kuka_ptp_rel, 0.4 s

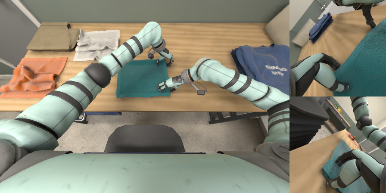R joints 40 61 -42 123 106 -65 -19, 378 -117 819, 1 13 -99, 0 99 13, 49, tips 12 9 104, 18 71 105, 3 70 106. L joints 75 5 -41 54 92 -88 -16, 548 -112 818, 0 10 -100, 0 100 10, 50, tips 12 -8 105, 18 -70 105, 3 -71 106. Torso joints 192. Base. Head 0 57. Camera 157 -2 1285, 37 0 -93, 0 -100 0

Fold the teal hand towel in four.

R: PTP_REL {A1 -0.32, A2 -0.33, A3 -0.19, A4 -0.44, A5 -0.33, A6 0.17, A7 -0.51}
R: GRIP(50.5)
R: SET_thumb({thumb_x -0.1, thumb_y -1.2, thumb_z 0.0})
L: PTP_REL {A1 -0.23, A2 -0.18, A3 -0.07, A4 -0.33, A5 -0.28, A6 0.40, A7 -0.44}
L: GRIP(49.9)
